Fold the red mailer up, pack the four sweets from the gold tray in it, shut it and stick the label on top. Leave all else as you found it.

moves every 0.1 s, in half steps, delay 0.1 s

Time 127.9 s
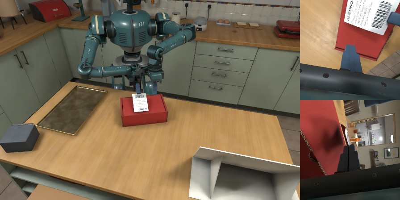C540 R487669461514517402502401483000e406655500 L507660447502599486484514598000e554603513

R500526507 L437538474500502500500
R500524507 L443540476500502500500e433520486
R498524506 L459544482
R499520504 L473546490
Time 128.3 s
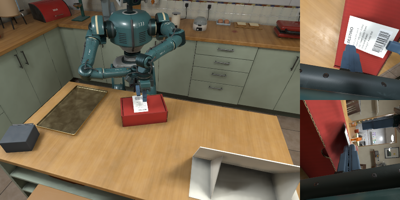C540 R487674463514517402502402483000e406658502 L494668442502599487486513598000e539608509

R502512501 L486544495
L494540498
L500534497
R500500500500500500510 L500528500
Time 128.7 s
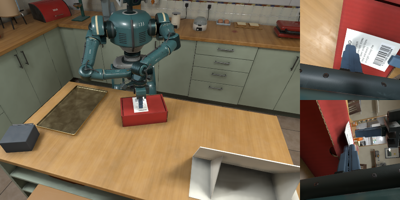C540 R487677463514517402502402483000e406659502 L490677441502599487486514598000e534613508

R500496500 L500516500
R498492506500500500525
R487488535e493496500
R471484566
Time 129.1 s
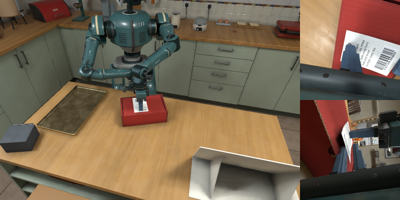C540 R487676464514517402502401483018e406659502 L490680440502599486486514598000e534615508

R448478574
R428474564e445508517 L499504502
R430476548e438520531 L498490506
R444482533e444528539 L498476513504502501528
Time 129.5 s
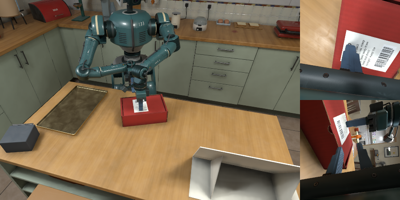C540 R477671478514517403502402483030e399660505 L490680440502599486486514598000e534615508

R467488518e467518525 L496472532512500501500
Re488506509 L493480550516500502500
L493496557516500502500
L493512554515500503500
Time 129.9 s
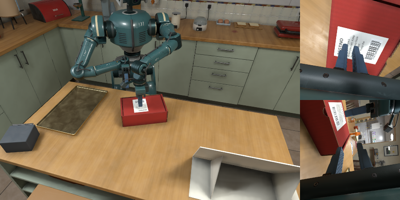C540 R469668482514517403502402483030e391663510 L489676447501600493486507599016e537612508

L494530535
L498540516
L499528504
L499512502497500498500
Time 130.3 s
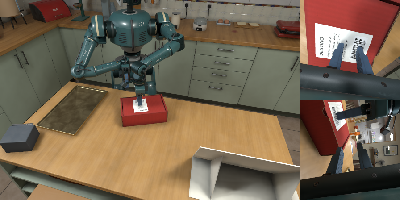C540 R469668482514517402502401483030e391663510 L488681455500600499486501599028e540615508

R500502500 L499510502494500498500
L499508502491500498500
L500508500493500500500e512492504
Re500500500 L502502501496500499500e506490502
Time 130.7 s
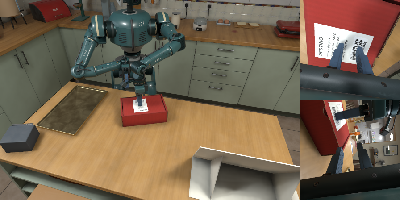C540 R469668482514517402502401483030e391663510 L488681455501600494486506599028e542614509

L505478504e509480504
L514450505500500500523
L535430510
L555432520
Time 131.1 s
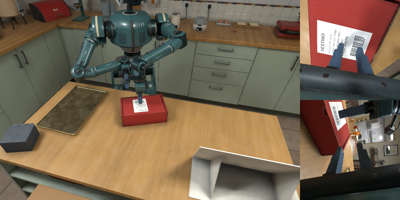C540 R469669482514517402502402483030e391664510 L489676456501600492486508599031e544610509

L571438525
L580440526500502500500e576464536
L579444528e570464539
L568452525
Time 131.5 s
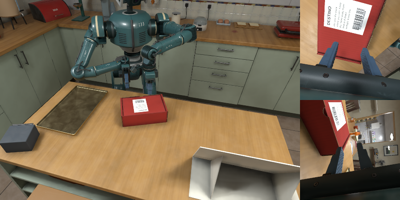C540 R469668482514517402502401483030e391664510 L504662460501600492486508599050e559602515

L555464520
L542472514
L521484508
L508494503
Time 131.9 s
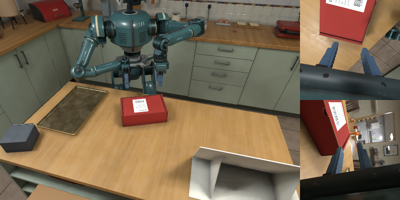C540 R469668482514517402502401483030e391664510 L516654465501600492486508599050e569598522

L500500500
hold
hold
hold
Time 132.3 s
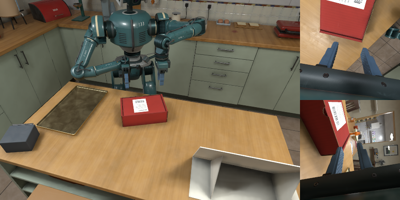C540 R469668482514517402502401483030e391664510 L517653465501600492486508599050e570598523

hold
hold
hold
hold
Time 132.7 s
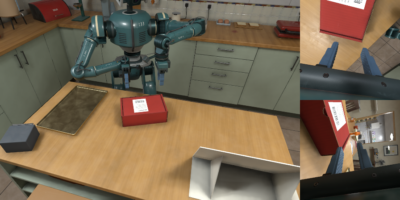C540 R469668482514517402502401483030e391664510 L517653465501600492486508599050e570598523

hold
hold
hold
hold
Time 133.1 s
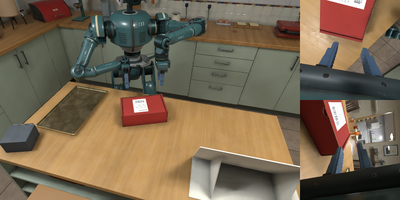C540 R469668482514517402502401483030e391664510 L517653465501600492486508599050e570598523

done
